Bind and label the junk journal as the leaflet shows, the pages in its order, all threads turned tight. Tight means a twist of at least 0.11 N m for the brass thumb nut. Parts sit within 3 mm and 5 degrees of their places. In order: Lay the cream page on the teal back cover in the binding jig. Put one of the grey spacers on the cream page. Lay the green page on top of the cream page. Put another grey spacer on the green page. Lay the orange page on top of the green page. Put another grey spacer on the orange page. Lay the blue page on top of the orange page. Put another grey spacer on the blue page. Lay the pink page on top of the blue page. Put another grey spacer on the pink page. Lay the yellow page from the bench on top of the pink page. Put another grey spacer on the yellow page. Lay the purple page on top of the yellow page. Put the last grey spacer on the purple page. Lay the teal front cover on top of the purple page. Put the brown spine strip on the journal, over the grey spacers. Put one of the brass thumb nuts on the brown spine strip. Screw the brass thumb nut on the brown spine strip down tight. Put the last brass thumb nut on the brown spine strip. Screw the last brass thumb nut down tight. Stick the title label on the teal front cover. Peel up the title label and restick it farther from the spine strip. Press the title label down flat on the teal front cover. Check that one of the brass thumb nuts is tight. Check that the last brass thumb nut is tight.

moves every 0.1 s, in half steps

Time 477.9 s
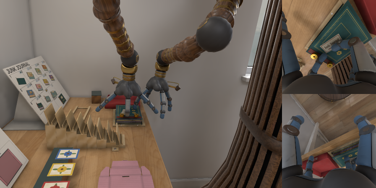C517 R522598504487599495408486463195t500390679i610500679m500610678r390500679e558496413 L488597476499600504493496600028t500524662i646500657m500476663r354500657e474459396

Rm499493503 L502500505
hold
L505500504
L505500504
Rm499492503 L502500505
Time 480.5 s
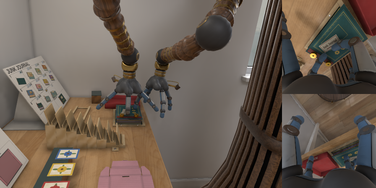C517 R522597504488599495408487463195t500390679i610500679m500607680r390500679e558495412 L488595478499600504493496600029t500524663i646500657m500476663r354500657e474458396

R534478512e507504499 L501484498
R558482522m500501500e509512504 L503490499
R583492530m500506498e513522511
R589496532m500507497e514528513 L502498501500496500500t500504500m500496500
R577498529e511528514 L500498500501492498500
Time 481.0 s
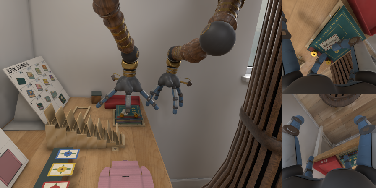C517 R539593510490599496408489463195t500390679i610500679m500607680r390500679e562499413 L488592478499600505492495600031t500525663i646500657m500475663r354500657e474456396

R557498521m500503499e507522512 L498498499501484498500
R536498513 L499500497501472498500
R519500507 L499500497502466496500
R510500503 L497498496502464496500
L497498496502462496500
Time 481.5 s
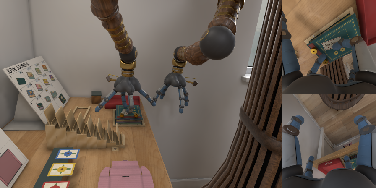C517 R548593514490599496408489463195t500390679i610500679m500610679r390500679e563503415 L487592477501600506463495593037t500528663i646500657m500472663r354500657e474459392

L499498497502462496500
L499498497502464496500
L499498497502464496500
L499498497502464496500
L499498497502464496500
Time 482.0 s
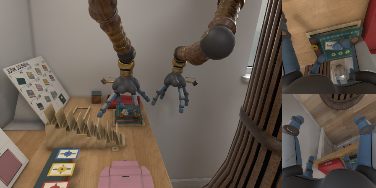C517 R548593514490599496408490463195t500390679i610500679m500610679r390500679e563503415 L486592477502600508432495574037t500529663i646500657m500472663r354500657e474462387

L499500497502464496500
L499500497502464496500
L497498496502464496500
L497498496504464497500
R493500496 L498498499504464497500
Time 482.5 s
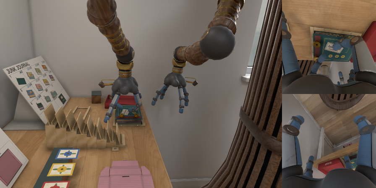C517 R548593514490599496408490463195t500390679i610500679m500610679r390500679e563503415 L485592476503599511413497548037t500529663i646500657m500472663r354500657e474466381

R478500491 L498498499502464496500
R456502481e494484490 L499498497502464496500
R430504470e491474487 L499500497501466498500
R416504463e485468486 L499502497501470498500
R413504464e481470489 L501506498501478498500
